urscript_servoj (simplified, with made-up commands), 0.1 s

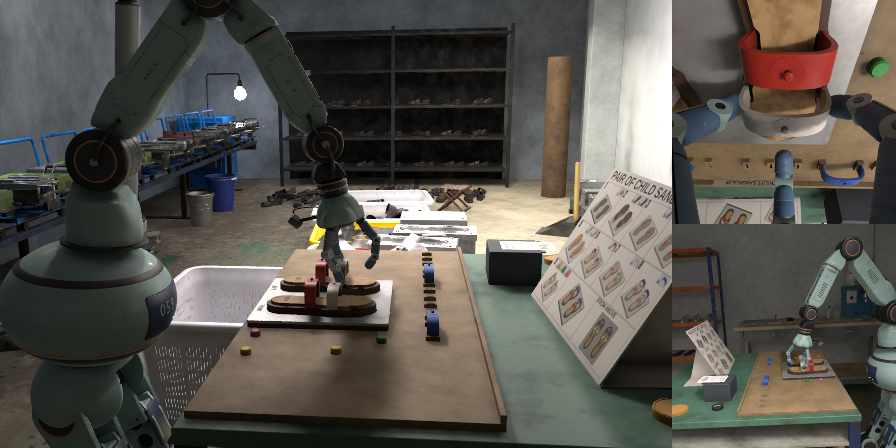R joints -8 25 121 -9 16 -45, 458 59 931, 22 0 -98, 47 88 10, 68, tips 0 -45 146, 39 25 145, -29 17 144. Torso joints 309. Base. Camera 593 -1249 1299, -12 97 -21, 99 12 -1
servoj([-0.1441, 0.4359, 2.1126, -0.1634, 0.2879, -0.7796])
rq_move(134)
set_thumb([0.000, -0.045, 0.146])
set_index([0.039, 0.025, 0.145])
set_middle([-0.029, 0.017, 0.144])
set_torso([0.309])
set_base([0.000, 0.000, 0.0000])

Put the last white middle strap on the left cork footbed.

servoj([-0.1442, 0.4406, 2.1130, -0.1668, 0.2823, -0.7764])
rq_move(160)
set_thumb([0.000, -0.036, 0.145])
set_index([0.032, 0.014, 0.143])
